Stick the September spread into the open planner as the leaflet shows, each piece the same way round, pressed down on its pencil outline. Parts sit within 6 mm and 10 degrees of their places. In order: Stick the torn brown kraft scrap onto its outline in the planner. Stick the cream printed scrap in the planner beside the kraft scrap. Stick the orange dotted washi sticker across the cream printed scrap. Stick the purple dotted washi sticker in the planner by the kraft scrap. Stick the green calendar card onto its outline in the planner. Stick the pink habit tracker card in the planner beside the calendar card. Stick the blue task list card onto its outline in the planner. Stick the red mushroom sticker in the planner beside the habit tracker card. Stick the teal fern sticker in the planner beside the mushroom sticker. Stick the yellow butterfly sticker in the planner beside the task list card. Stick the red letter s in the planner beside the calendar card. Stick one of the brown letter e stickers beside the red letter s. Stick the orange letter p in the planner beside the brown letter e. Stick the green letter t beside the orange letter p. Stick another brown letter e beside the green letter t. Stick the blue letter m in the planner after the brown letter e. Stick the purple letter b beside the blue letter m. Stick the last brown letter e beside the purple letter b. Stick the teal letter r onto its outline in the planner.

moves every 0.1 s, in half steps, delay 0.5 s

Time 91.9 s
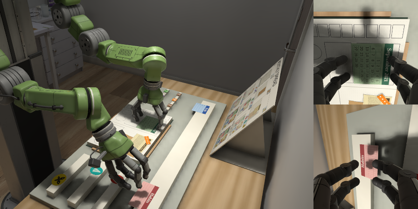C532 R494643377552582476426558535023t519480646i518519647m482520647r482480647e394602429 L500652462494600502590506456070t519547646i518461645m482463647r482557647e443593509

L504502498494498489500
L504502498495500491500
L502506499497500495500
L502510499
L504506498
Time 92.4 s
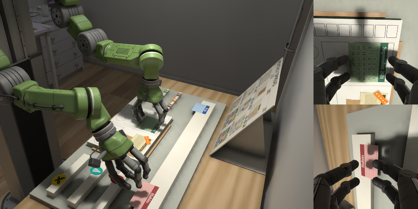C532 R494643377552582476426558535023t519480646i518519647m482520647r482480647e394602429 L501651461501600499590498457070t519548646i518462646m482463647r482547647e440594510

L506502499
L508502498i500500501
L508502498i500501501
L508502498
L506502499i500504501
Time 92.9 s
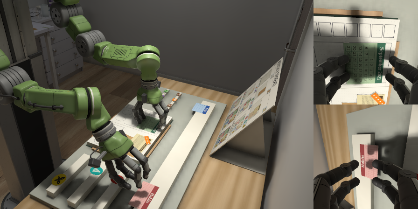C532 R494643377552582476426558535023t519480646i518519647m482520647r482480647e394602429 L502652461506600497590493458071t519549646i518462646m482463647r482547647e438596511

L504502500i500507500
L503500501i500509500
L499494503i500511499
L496488502
L496490502i500499499
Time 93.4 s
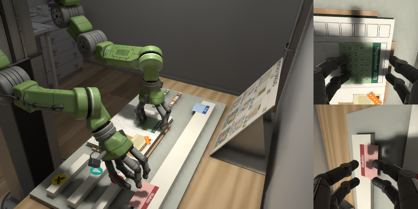C532 R494643377552582476426558535023t519480646i518519647m482520647r482480647e394602429 L504652460506600497590493458073t519549646i518460647m482462647r482547647e440595510

Li500494500
Li500493500
hold
L496498502i500497500
L488498507
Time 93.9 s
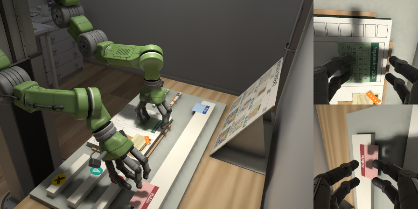C532 R494643377552582476426557535023t519480646i518519647m482520647r482480647e394602429 L505651459506600497590493458063t519549646i518470646m482462647r482547647e440595510

L477500512
L479506511
L488512507503500501500
L496510502
L504504498
